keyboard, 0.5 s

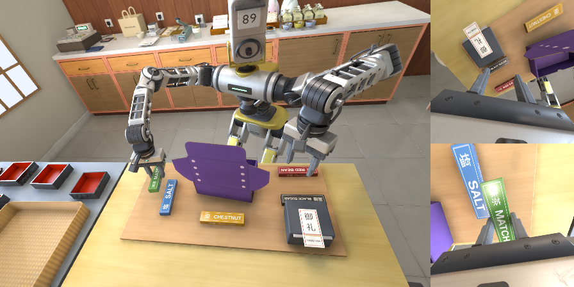R -318 628 537, 0 100 -2, -100 0 1, 35. L 167 458 381, -8 100 -2, -66 -4 75, 52. Base. Camera 700, -9 67 73, 99 13 0

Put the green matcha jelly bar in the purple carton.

R> d103 r42 w45 k2 q31 x2 L> a100 f85 s46 k3 e23 j9
